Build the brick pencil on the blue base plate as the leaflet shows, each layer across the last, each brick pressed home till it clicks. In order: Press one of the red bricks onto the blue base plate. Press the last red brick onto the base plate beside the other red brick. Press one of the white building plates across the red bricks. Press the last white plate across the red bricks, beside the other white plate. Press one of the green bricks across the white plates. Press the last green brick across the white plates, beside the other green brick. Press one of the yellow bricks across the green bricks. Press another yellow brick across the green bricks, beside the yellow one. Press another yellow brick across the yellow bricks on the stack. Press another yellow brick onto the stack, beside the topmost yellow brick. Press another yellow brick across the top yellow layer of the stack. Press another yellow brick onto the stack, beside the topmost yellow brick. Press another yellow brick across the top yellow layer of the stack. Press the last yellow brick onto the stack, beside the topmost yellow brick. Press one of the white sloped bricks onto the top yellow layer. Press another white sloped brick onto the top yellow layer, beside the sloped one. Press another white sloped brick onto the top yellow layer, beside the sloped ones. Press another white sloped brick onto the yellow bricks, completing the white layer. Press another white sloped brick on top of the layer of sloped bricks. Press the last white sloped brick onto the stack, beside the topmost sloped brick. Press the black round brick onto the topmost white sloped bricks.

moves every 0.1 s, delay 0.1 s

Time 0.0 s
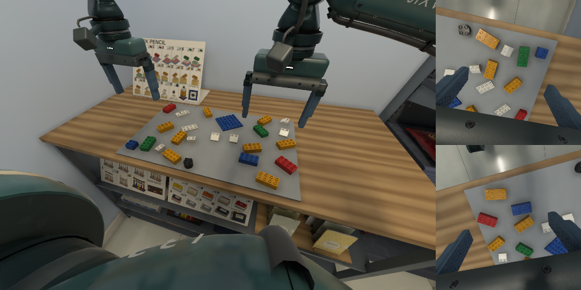C543 R529549325500600500405500531110e589510284 L443548353500600499405500531110e396494295 E519544

hold
R500498500 L500498500
R500493500e500493500 L500493500e500493500
R500487500e500486500 L500487500e500486500
R500482500e500481500 L500482500e500481500
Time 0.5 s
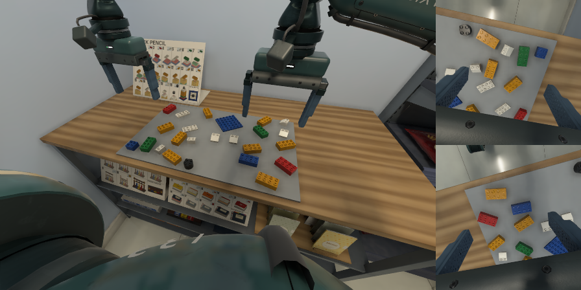C543 R529549325500600499405500531110e589511284 L443548353500600499405500531110e396495295 E519544

R500477500e500479500 L500477500e500479500
R500474500e499477500 L500474500e501478500
R500476500e499478500 L500476500e501478499
R500479500e500479500 L500478500e500479500
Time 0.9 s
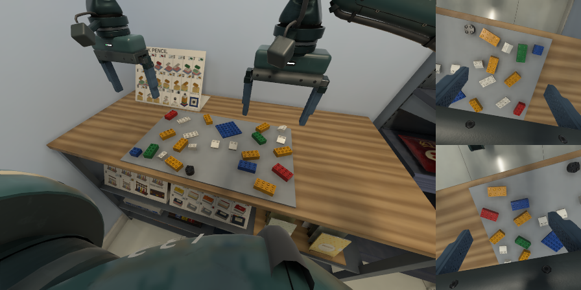C543 R529547325500600500405500531110e589511284 L443546353500600499405500531110e396495295 E519544

R500480500e500479500 L500480500e500480500
R500481500e500480500 L500481500e500480500
R500480500e500480500 L500480500e500480500
R500480500e500480500 L500480500e500480500
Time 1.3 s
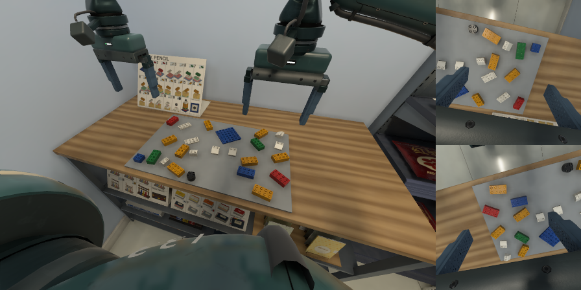C543 R529547325500600500405500531110e589511284 L443546353500600499405500531110e396494295 E519544

R500481500e500481500 L500481500e500480500
R500480500e500480500 L500480500e500480500
R500481500e500480500 L500480500e500480500
R500481500e500481500 L500481500e500481500
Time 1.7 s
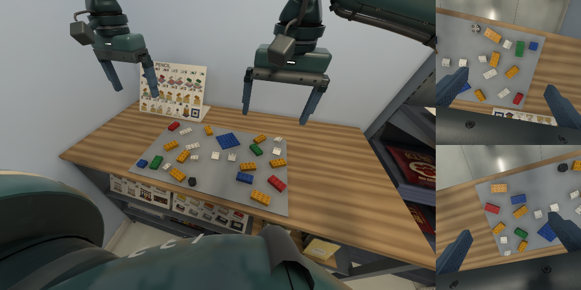C543 R529547325500600500405500531110e589511284 L443546353500600499405500531110e396494295 E519544

R500482500e500482500 L500482500e500482500
R500484500e501483500 L500484500e499482500
R500488500e502485501 L500489500e499483501
Re502491500 L500495500
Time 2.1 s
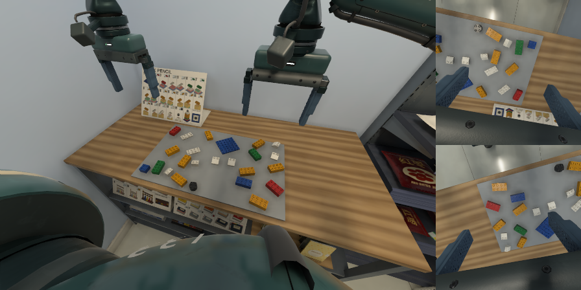C543 R529549325500600500405500531110e589510284 L443548353500600499405500531110e396494295 E519544

R500499500
hold
hold
hold
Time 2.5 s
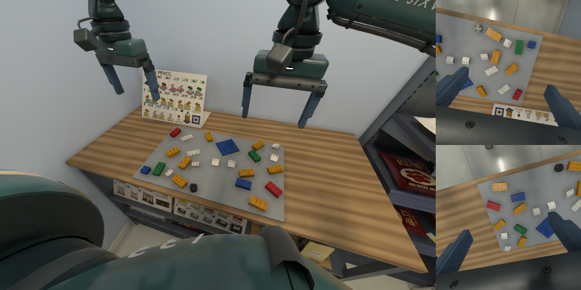C543 R529549325500600499405500531110e589510284 L443548353500600499405500531110e396494295 E519544

hold
B501500495
B502500484
B504500470
B506499458
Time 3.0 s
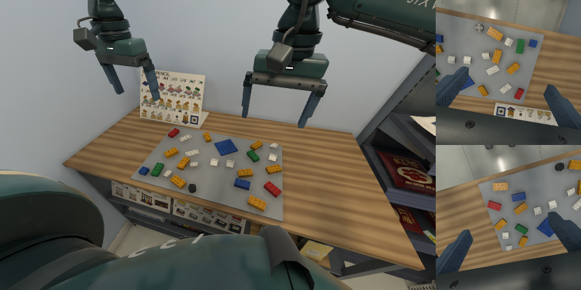C543 R529549325500600500405500531110e590510284 L443548353500600499405500531110e396494295 E519544

B508499447
B509499438
B510499432
B510499429
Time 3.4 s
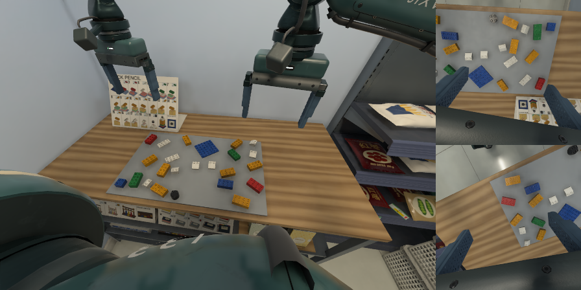C543 R529549325500600500405500531110e589510284 L443548353500600499405500531110e396494295 E519544

B510499427
B510499428
B510499432
B509499439
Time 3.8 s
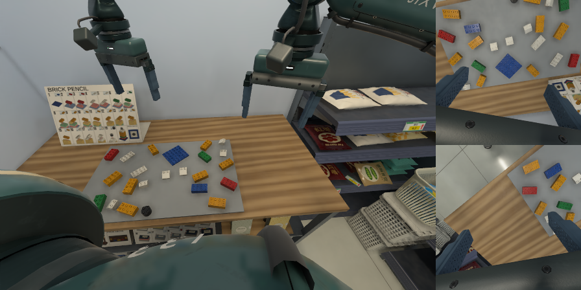C543 R529549325500600500405500531110e589510284 L443548353500600499405500531110e396494295 E519544

B508499448
B506499457
B504500469
B502500483
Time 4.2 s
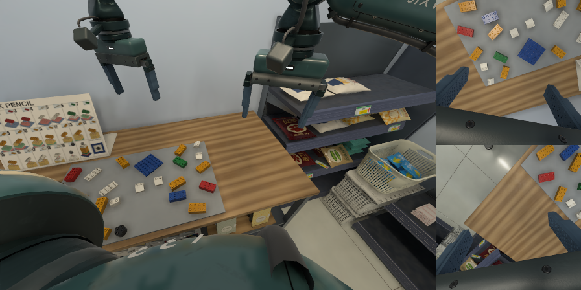C543 R529549325499600499405500531110e589510284 L443548353500600499405500531110e396494295 E518544

hold
hold
hold
hold
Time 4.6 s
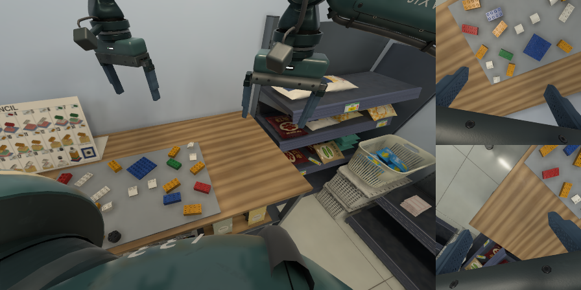C543 R529549325500600500405500531110e589510284 L443548353500600499405500531110e396494295 E519544

hold
E505500
E526500
E557499
E589499
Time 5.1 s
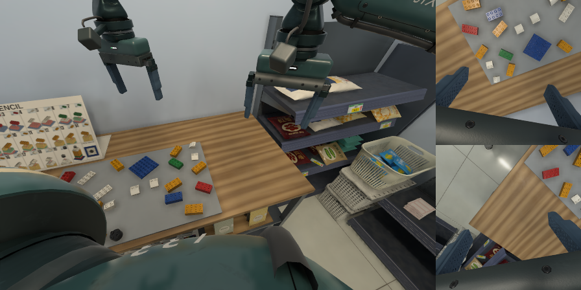C543 R532549324500600500406500534110e591510281 L447548355500600499406500534110e398494298 E520544

E611499
E616499
E604498
E575499
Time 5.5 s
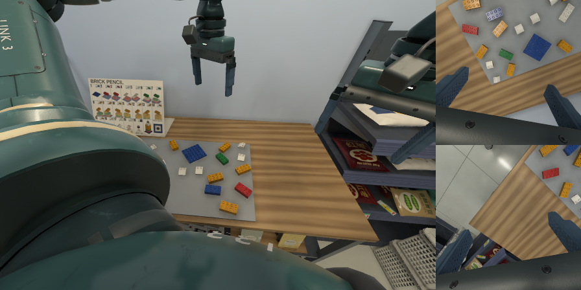C543 R571549297499600500434500575110e603510231 L511548365500600500433500575110e441494338 E549544

hold
hold
hold
hold
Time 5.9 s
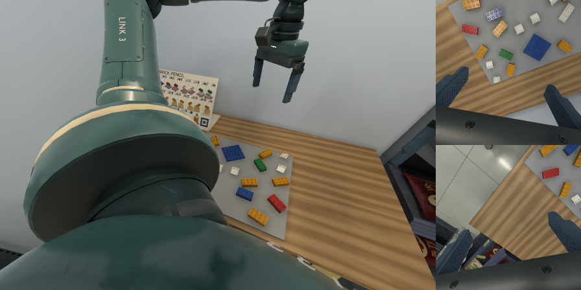C542 R582549282499600500449500586110e600510211 L536548360499600500449500586110e463494347 E560543

hold
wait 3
L499500503
L497499507500498499500
L494499513500497498500e493501499
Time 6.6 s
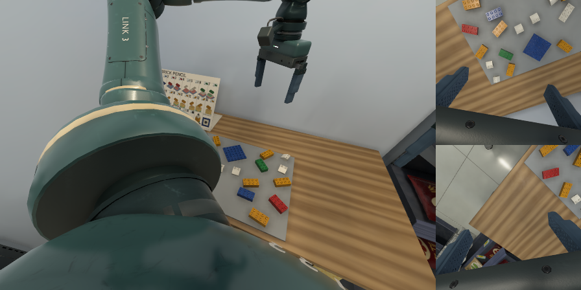C542 R582549282499600500450500587110e600510211 L537548360499600500450500586110e463494348 E560543

L491499518500496498500e490500498
L488498523501494497500e488502499
L484499528501493496500e485504499
L480500532501493496500e484505499
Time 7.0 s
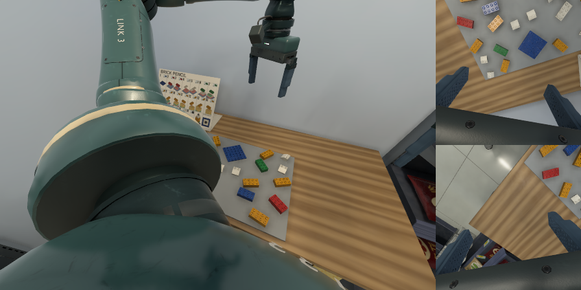C542 R582549282499600500450500587110e600510211 L533548368503600500444502583110e459495347 E560543

L476501536501492496500e482507499
L472503538500491496500e481509499
L468506539500491496500e480510498
L463510540501490495500e479511498
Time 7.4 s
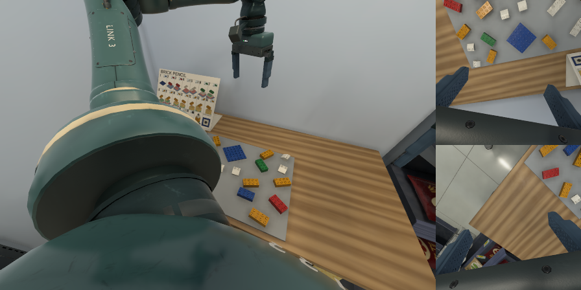C542 R582549282499600500450500587110e600510211 L522548383510600501434505575110e451498347 E560543

L459514540501490496500e478514498
L457517539500491496500e480516499
L454523537500491497500e481518500
L453528534499491498500e483520500
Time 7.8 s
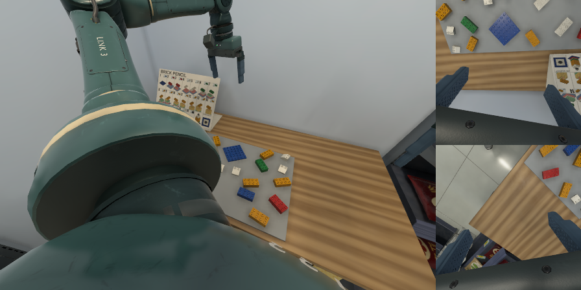C542 R582549282499600500450500587110e600510211 L505554401517599503425510565110e442504347 E560543

L453533530499492498500
L454536525499493499500
L456540521499494500500e489523502
L459542518499495501500e492524503
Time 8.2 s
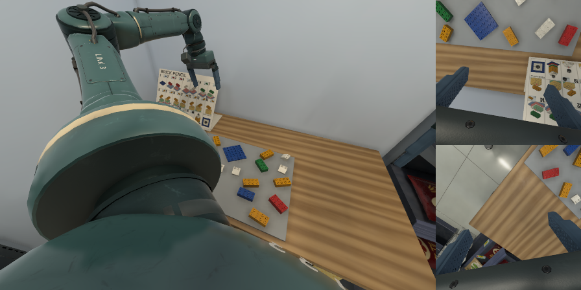C543 R582549282499600500450500587110e600510211 L484569414520598504418515555110e435514347 E560543

L463544515499496502500e495524504
L467543511498497503500e498522504
L470542508498499503500e500522505
L474540506499500504500e501521505
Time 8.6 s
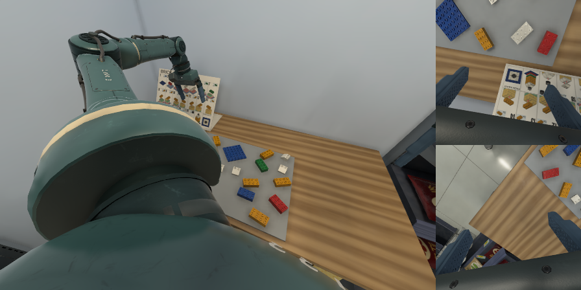C542 R582549282499600500450500587110e600510211 L466590420517599502414514550110e432527349 E560543

L478537505499501504500e503518504
L480534504499502504500e505516505
L483529503500503505500e505514506
L486525503500503505500e505512505
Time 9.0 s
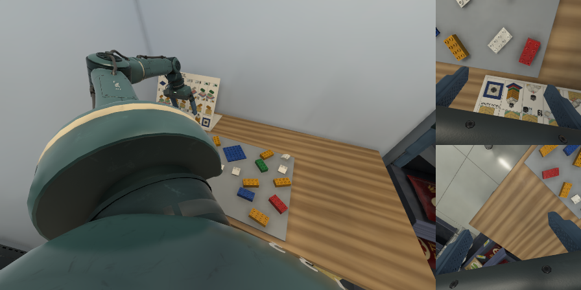C542 R582549282499600500450500587110e600510211 L457604422513599500415511551110e434533351 E560543

L488521504500503505500e507510504
L490517503500503505500e507507504
L492514503500503504500e505505503
L493511503501503503500e506505503
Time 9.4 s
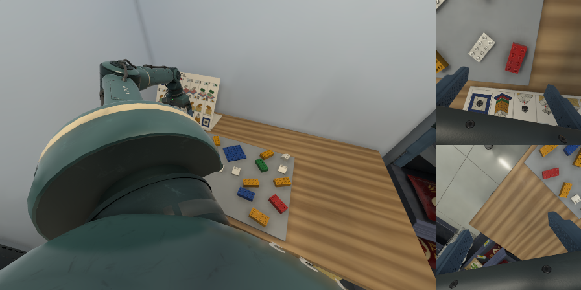C543 R582549282499600500450500587110e600510211 L452615424504600499417504556110e437538353 E560543

L495508503501502503500e504504502
L496505502500501503500e503503502
L498503501500501502500e502502502
Le500500500
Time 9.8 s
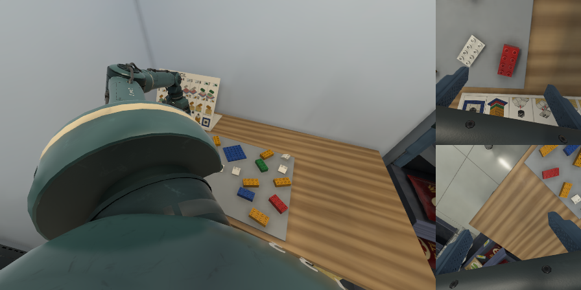C542 R582549282499600500450500587110e600510211 L450618425501600500419501558110e439540354 E560543

hold
L499500500
hold
hold
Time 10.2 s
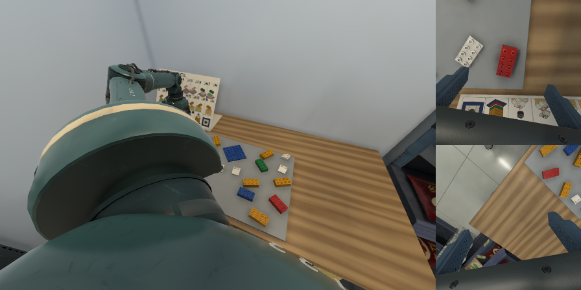C542 R582549282499600500450500587110e600510211 L449618425500600500419500559110e439540354 E560543

hold
hold
L500499500
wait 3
R499500491 L500511501500500500460
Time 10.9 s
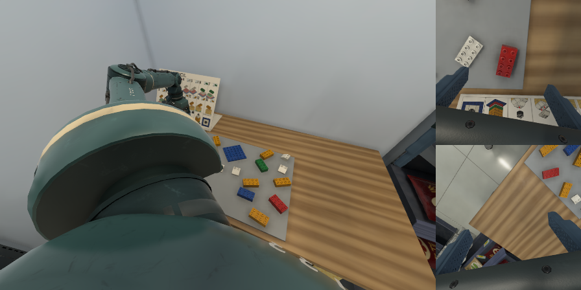C542 R582549282499600500450500587110e600510211 L449618425500600500419500559110e439540354 E560543

R499500480 L500522501500500500460
R498500466 L501527500500500500460
R497500456 L500526500501500500460
R497500450 L500520500500500500460
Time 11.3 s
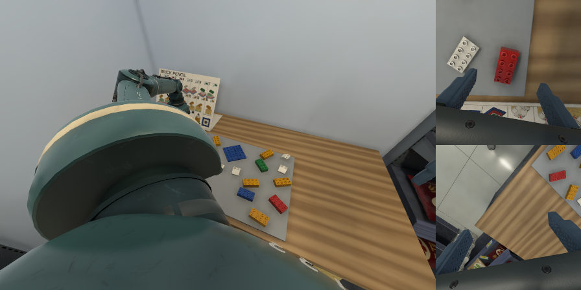C543 R581549270500600500450500587110e603511203 L449627425500600500419500559083e442543355 E560543

R497500452 L500510500500500500460
R497500461 L500505500500500500468
R498500474
R499500488e499498488
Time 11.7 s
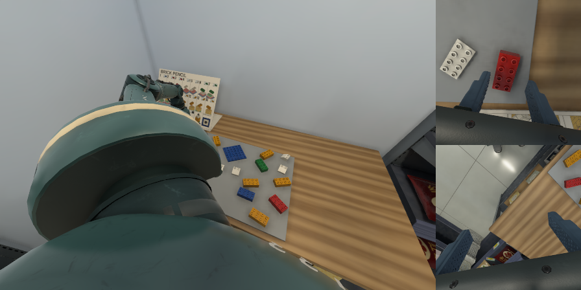C542 R580549252500600501450499587110e605513185 L449632425500600500419500559047e445547356 E560543

hold
R500500500
hold
hold
L502502498500501500500
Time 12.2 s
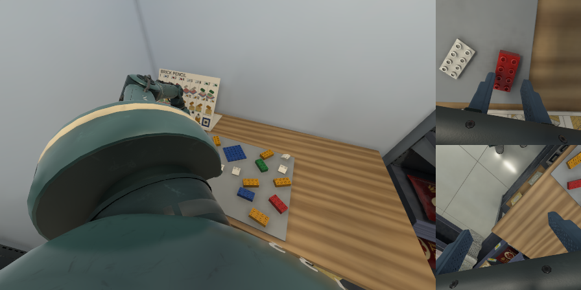C542 R580549250499600500450500587110e605513182 L449632425500600500419500559038e445547356 E560543

L503506496
L502516497500501500500
L501522499
L501517500
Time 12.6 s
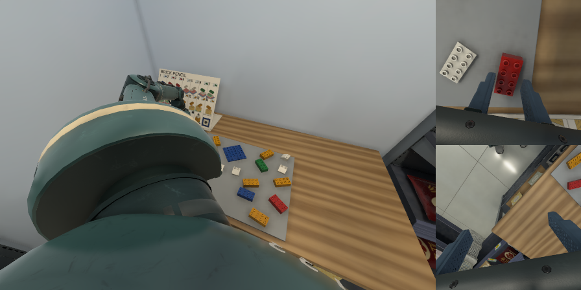C542 R580549250499600500450500587110e605513182 L450637424500600500420500560038e446550357 E560543

L500508500
hold
hold
hold
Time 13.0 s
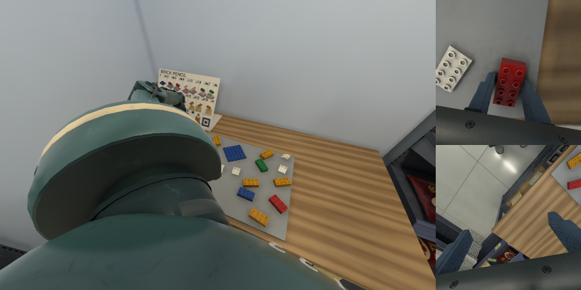C542 R580549250499600500450500587110e605513182 L450640424500600500420500560038e447551357 E560543

L500500501500500501462
hold
L500500500500500500500
hold
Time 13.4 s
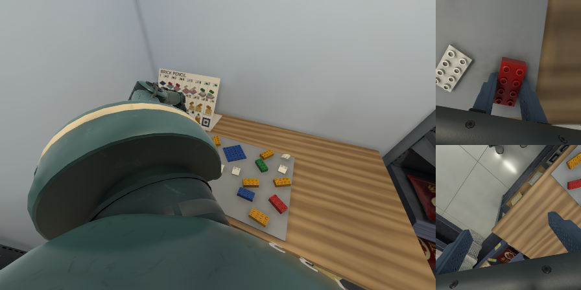C542 R580549250499600500450500587110e605513182 L450640424500600500420500560031e448551357 E560543

L500498500
L501488499
L505479497500498500500
L519482488500492500500
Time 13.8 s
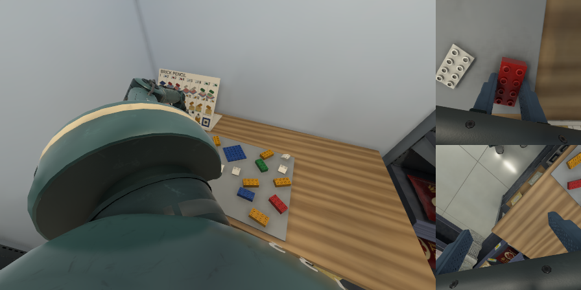C543 R580549250499600500450500587110e605513182 L450636424499600500420500560030e446549356 E560543

L533491480499487499500
L542496476500484499500
L544498474500483500500
L544498473499482500500
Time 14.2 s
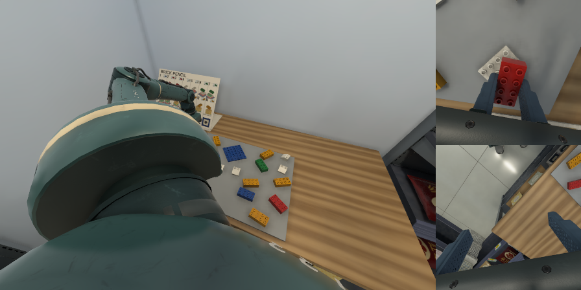C543 R580549250499600500450500587110e605513182 L466633415499600500409499542030e440541354 E560543

L546498473499482499500
L545498474499482499500
L545498473499482499500
L545499473500482500500
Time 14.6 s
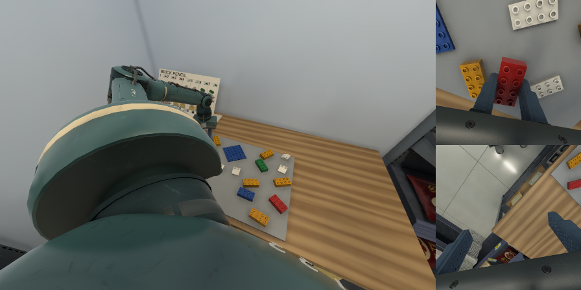C542 R580549250499600500450500587110e605513182 L485632403500600500401500516030e440541354 E560543

L545499474500482500500
L545499474499482499500
L543500474499483499500
L536503478500486500500
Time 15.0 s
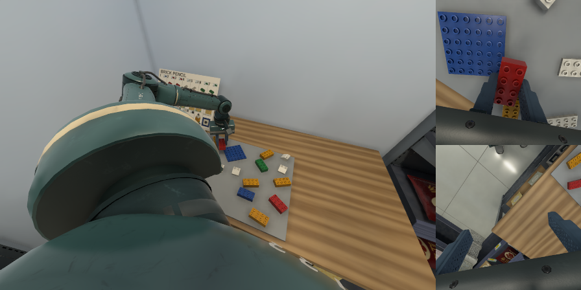C542 R580549250499600500450500587110e605513182 L505631391500600500401500489030e445545356 E560543

L528505484500489500500e516507505
L514507492500493500500
L505507498
L500505499
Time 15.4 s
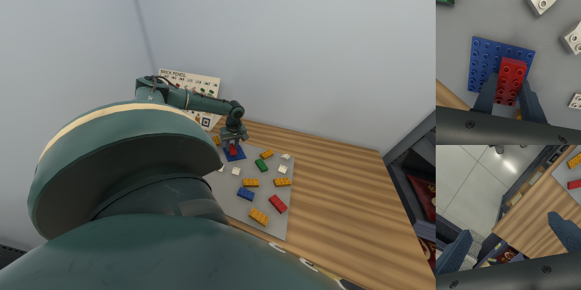C542 R580549250499600500450500587110e605513182 L516634386500600500403500475030e452549359 E560543

L500502500
hold
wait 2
L499503501
L499506503500501501500
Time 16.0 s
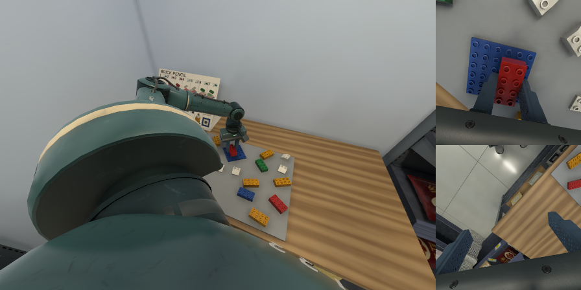C542 R580549250499600500450500587110e605513182 L516634386500600500403500475030e452549359 E560543

L499506503
L500504502
L500503500
hold
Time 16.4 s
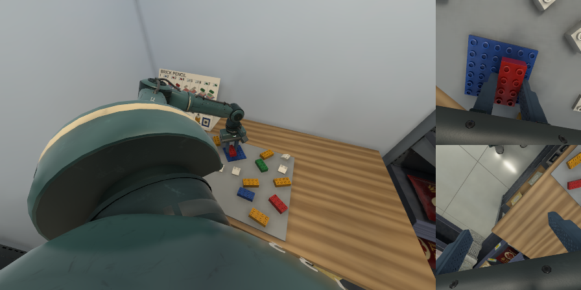C543 R580549250499600500450500587110e605513182 L515636387499600500403499476030e453550359 E560543

L500502500
L500504500
L500507500
L500510500
